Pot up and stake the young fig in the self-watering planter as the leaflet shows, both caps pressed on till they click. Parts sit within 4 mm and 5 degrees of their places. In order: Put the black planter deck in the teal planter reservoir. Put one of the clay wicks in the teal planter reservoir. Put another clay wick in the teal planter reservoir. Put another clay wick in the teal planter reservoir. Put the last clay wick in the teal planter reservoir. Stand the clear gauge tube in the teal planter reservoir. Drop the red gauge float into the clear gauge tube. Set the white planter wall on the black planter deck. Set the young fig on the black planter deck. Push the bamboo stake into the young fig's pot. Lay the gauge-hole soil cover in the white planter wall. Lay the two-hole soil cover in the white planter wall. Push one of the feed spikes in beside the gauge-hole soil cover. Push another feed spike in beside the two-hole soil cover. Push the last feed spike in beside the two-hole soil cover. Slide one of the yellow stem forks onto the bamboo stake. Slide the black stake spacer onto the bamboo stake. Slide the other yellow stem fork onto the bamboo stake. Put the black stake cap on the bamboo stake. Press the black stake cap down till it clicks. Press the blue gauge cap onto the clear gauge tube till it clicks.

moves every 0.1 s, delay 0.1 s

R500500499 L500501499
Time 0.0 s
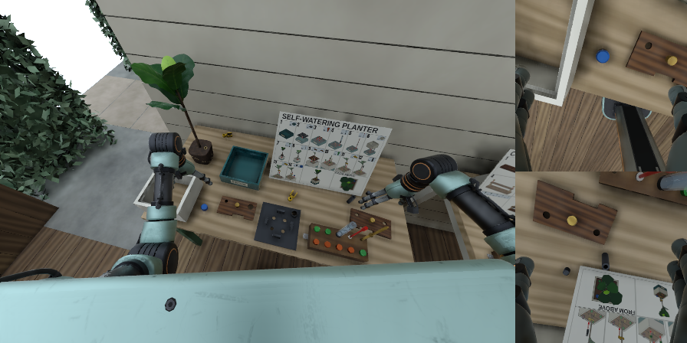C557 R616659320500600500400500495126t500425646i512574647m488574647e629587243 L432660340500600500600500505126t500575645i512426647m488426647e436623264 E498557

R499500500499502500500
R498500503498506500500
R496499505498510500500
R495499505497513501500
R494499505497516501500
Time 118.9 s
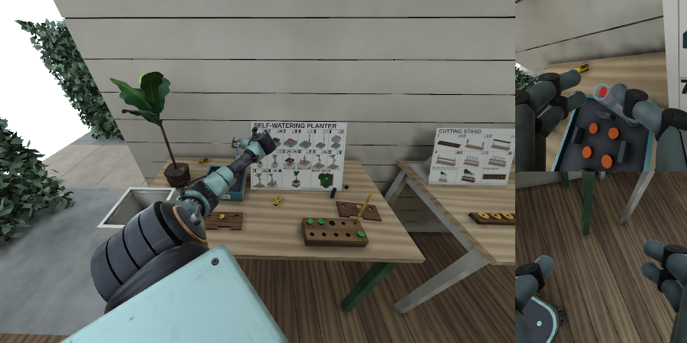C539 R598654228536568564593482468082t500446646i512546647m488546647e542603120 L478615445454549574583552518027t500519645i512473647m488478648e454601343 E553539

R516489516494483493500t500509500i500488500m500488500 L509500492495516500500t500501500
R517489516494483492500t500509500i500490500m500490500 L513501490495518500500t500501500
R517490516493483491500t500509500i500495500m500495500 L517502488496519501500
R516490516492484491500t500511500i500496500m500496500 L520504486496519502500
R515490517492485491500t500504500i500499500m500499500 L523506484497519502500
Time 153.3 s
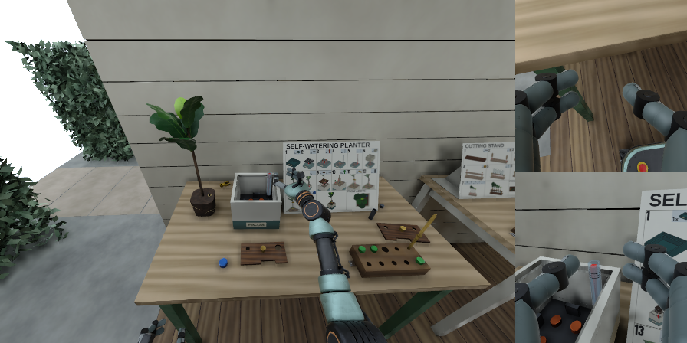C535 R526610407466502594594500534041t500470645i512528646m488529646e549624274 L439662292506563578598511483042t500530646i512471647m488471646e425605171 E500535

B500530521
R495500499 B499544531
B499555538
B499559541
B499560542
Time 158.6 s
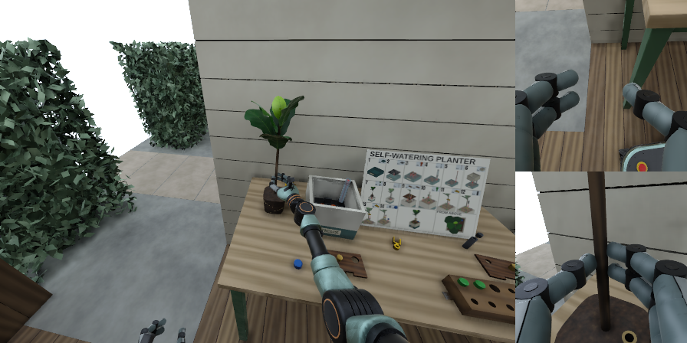C535 R521624419465501594594500535007t500488645i512512647m488513647e548615286 L439662292506563578598511483042t500530646i512471647m488471646e425605171 E500535

Rt500521489
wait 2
R500495499
R500489499
R500482499
R501477500
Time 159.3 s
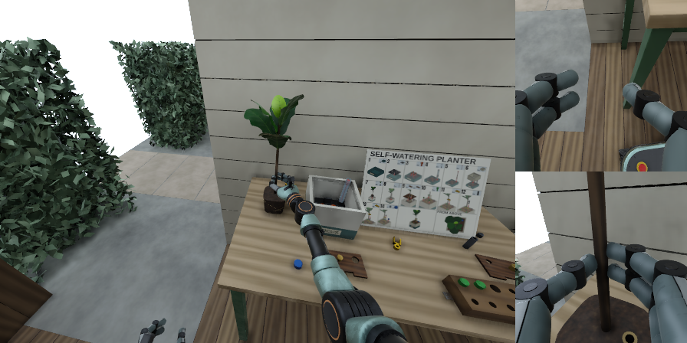C535 R521623419465502594594501535006t500489645i512512647m488512646e548615285 L439662292506563577598511483042t500530646i512471647m488471646e425605171 E500535

R504472501501497500500
R507467504501495500500
R513461505501492500500
R518459505500490500500
R522457503500489500500
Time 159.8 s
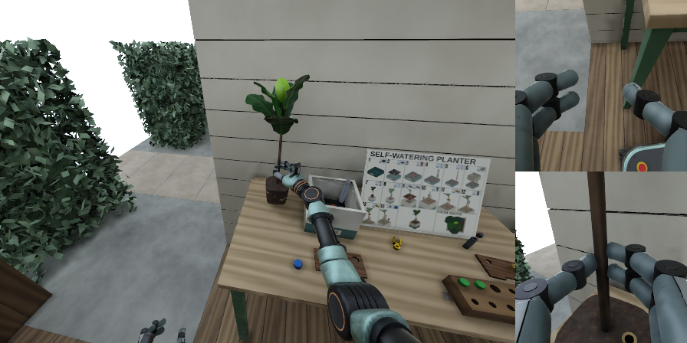C535 R525607421457501590590500543006t500489645i512512647m488512646e552613288 L439662292506563577598511483042t500530646i512471647m488471646e425605171 E500535

R525458501501490500500
R528460497501493500500
R531461494500496500500
R533465490500498500500
R535467487501500500500
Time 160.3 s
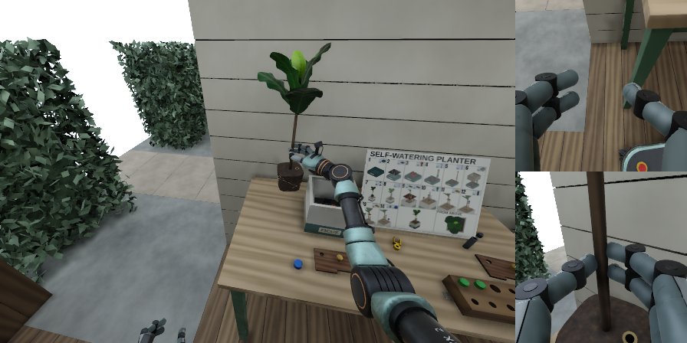C535 R538587421446502584584501554006t500489645i512512647m488512646e565607294 L439662292506563577598511483042t500530646i512471647m488471646e425605171 E500535

R536472485501502500500
R537473484500504500500
R537476483500505500500
R539478481501506500500
R539482480501508500500
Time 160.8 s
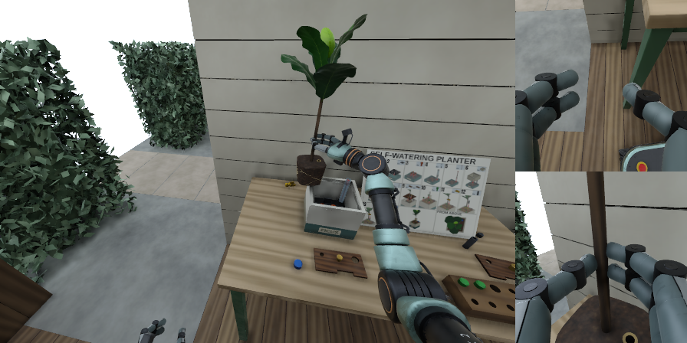C535 R558574413451502587587500549006t500489645i512512647m488512646e578607291 L439662292506563577598511483042t500530646i512471647m488471646e425605171 E500535

R539484480501509500500
R538488481500508500500
R536491482500508500500
R531497485501507500500
R523502488501506500500
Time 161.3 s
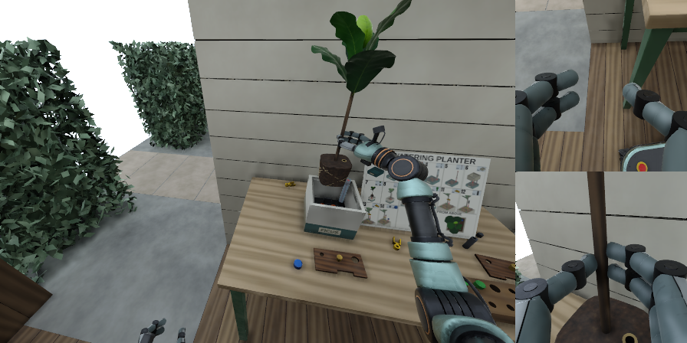C535 R578568405464502593593500536006t500489645i512512647m488512646e593608283 L439662292506563578598511483042t500530646i512471647m488471646e425605171 E500535

R515510491500504500500
R508517495500503500500
R503526497
R500530498
R499532498
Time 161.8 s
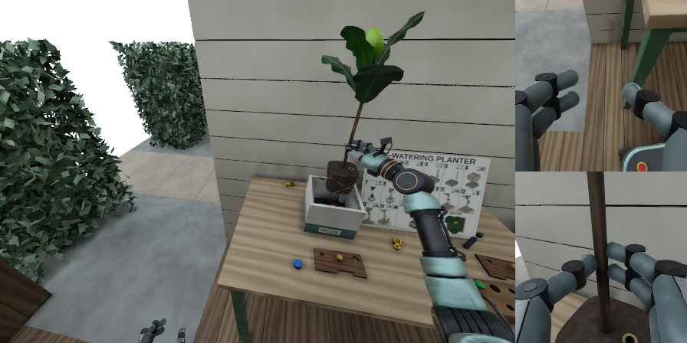C535 R584577402469502595595500531006t500489645i512512647m488512646e598611276 L439662292506563578598511483042t500530646i512471647m488471646e425605171 E500535

R499528499
R499523499
R499518498
R500515498
R500515498
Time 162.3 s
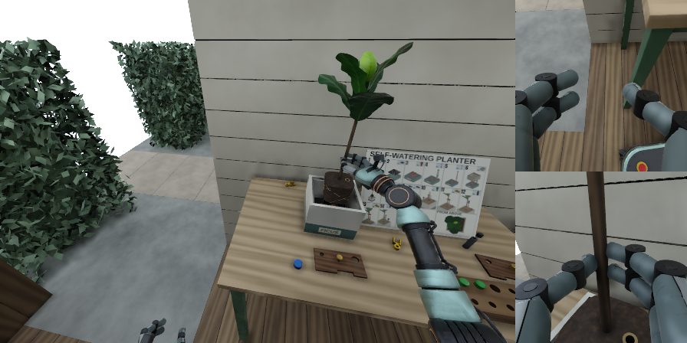C535 R584590402469501595595500531006t500489645i512512647m488512646e596615271 L439662292506563578598511483042t500530646i512471647m488471646e425605171 E500535

R499513499
R499515499
R499515499
R499513498
R499508498
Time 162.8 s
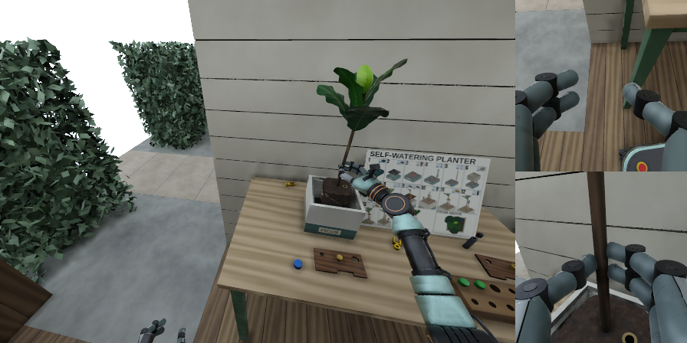C535 R584599402469501595595500531006t500489645i512512647m488512646e595617270 L439662292506563578598511483042t500530646i512471647m488471646e425605171 E500535

hold
hold
hold
hold
R500497498
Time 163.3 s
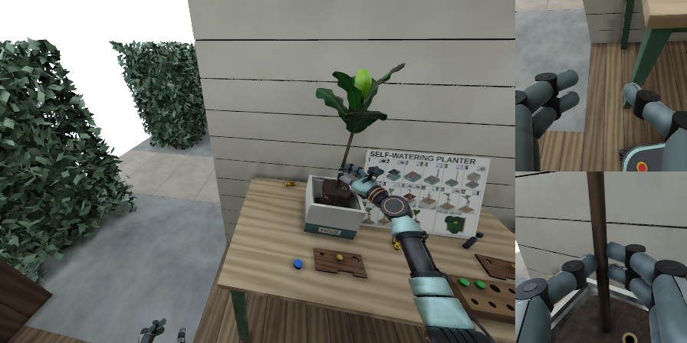C535 R584600402469501595595500531006t500489645i512512647m488512646e594618269 L439662292506563578598511483042t500530646i512471647m488471646e425605171 E500535

R499496498
hold
hold
hold
R499501499
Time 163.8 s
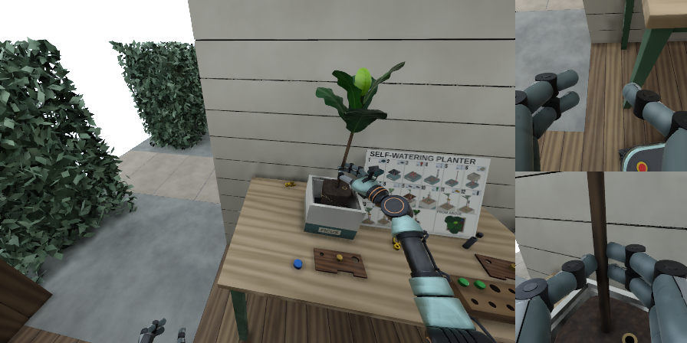C535 R584600402469502595595500531006t500489645i512512647m488512646e594618269 L439662292506563578598511483042t500530646i512471647m488471646e425605171 E500535

R498503499501499500500
R497505500
R497505500500499500500
R497505500
R497504499500499500500
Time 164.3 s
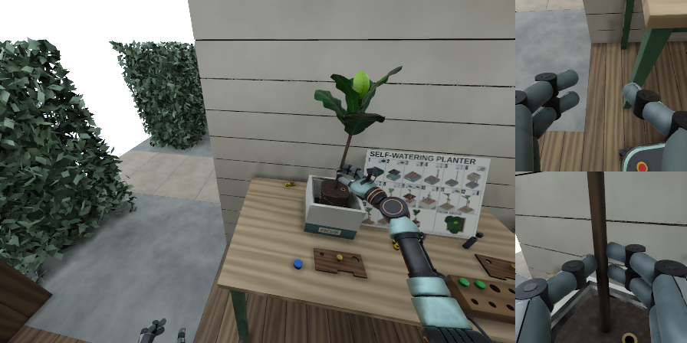C535 R583602402468501595595500532006t500489645i512512647m488512646e593618269 L439662292506563578598511483042t500530646i512471647m488471646e425605171 E500535

hold
hold
R499498499
hold
R499499499
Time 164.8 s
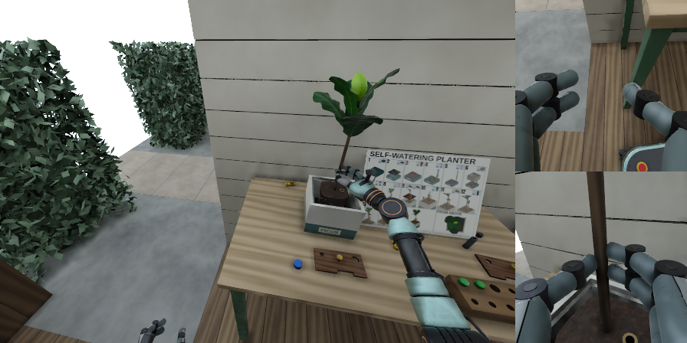C535 R582603402467501595595500533006t500489645i512512647m488512646e593618269 L439662292506563578598511483042t500530646i512471647m488471646e425605171 E500535

R500501499
R501503499
R501504499
R500504499
R499503498
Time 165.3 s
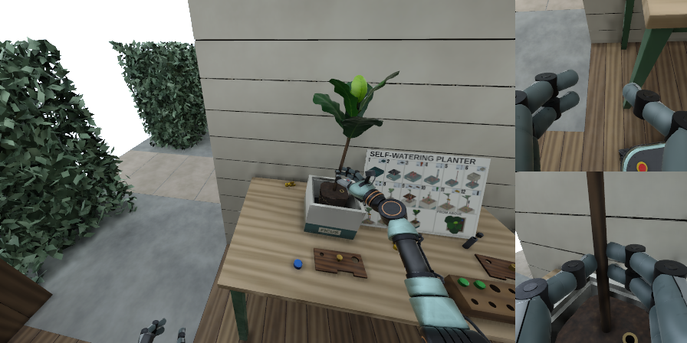C535 R583605403467501595595500533006t500489645i512512647m488512646e593618270 L439662292506563578598511483042t500530646i512471647m488471646e425605171 E500535

R499502498
R500501498
hold
hold
hold
